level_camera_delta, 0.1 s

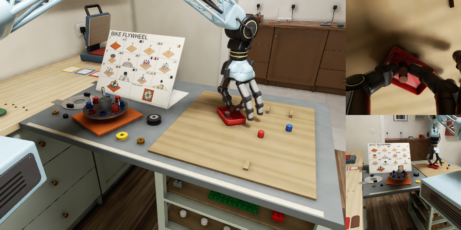R 221 418 848, 0 100 -1, 65 -1 -76, 13, tips 0 -20 175, 30 95 176, 0 17 177, -30 95 176. Camera 474, -1 48 88, 100 2 0

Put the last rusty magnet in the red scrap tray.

R499514501500498499487t500512495i500501500m500481492r500500500
